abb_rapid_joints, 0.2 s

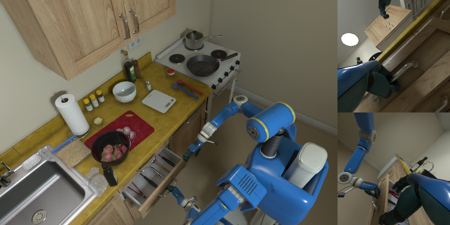R joints 62 42 -67 120 60 -39 15, 429 111 232, 7 30 -95, 21 93 31, 75, tips 15 2 125, 21 92 125, 4 91 125. L joints 19 57 -85 92 -81 -84 144, 483 297 23, 90 1 -43, -43 -1 -90, 0, tips 14 -45 122, 22 -48 125, 5 -47 122. Torso joints 497. Base. Camera 0 738 1513, 46 -49 -74, -77 -64 -6
T_ROB_R: MoveAbsJ [61.9,42.5,-67.3,120.1,60.2,-39.1,15.4], vmax, fine, tool0;
T_ROB_R: g_MoveTo 74.7;
T_ROB_R: Set_thumb [14.9,1.8,124.6];
T_ROB_R: Set_index [21.0,91.8,125.3];
T_ROB_R: Set_middle [3.6,91.2,125.5];
T_ROB_L: MoveAbsJ [19.0,56.8,-85.5,91.7,-80.8,-83.5,143.5], vmax, fine, tool0;
T_ROB_L: g_MoveTo 0.0;
T_ROB_L: Set_thumb [14.2,-44.9,122.3];
T_ROB_L: Set_index [21.6,-47.9,124.6];
T_ROB_L: Set_middle [5.3,-46.6,121.9];
Set_torso [496.6];
Set_base [0.0,0.0,0.0];

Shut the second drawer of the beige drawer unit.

T_ROB_R: MoveAbsJ [62.0,42.6,-67.4,120.1,60.4,-39.0,15.4], vmax, fine, tool0;
T_ROB_R: Set_thumb [14.9,1.7,124.6];
T_ROB_R: Set_index [21.0,92.1,125.2];
T_ROB_R: Set_middle [3.6,91.4,125.5];
T_ROB_L: MoveAbsJ [24.6,53.9,-84.3,85.1,-77.1,-78.3,145.9], vmax, fine, tool0;
T_ROB_L: Set_thumb [16.6,-56.9,116.3];
T_ROB_L: Set_index [20.5,-39.5,120.6];
T_ROB_L: Set_middle [3.7,-48.7,122.9];
Set_base [0.1,0.0,0.0];
